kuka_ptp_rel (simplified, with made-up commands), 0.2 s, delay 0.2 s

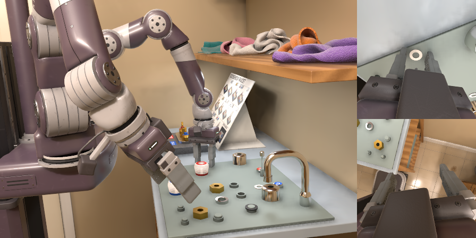R joints 68 3 22 124 50 46 -134, 276 -393 186, 50 23 -83, 43 -90 1, 94. L joints -3 33 26 100 1 22 59, 431 167 20, -1 0 -100, 83 -55 0, 41. Torso joints 713. Base. Camera 230 -970 423, 10 97 -21, 99 -12 -6

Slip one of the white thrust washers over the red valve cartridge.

L: PTP_REL {A1 -0.02, A2 -0.10, A3 0.07, A4 0.14, A5 -0.18, A6 -0.24, A7 0.20}
L: GRIP(14.4)
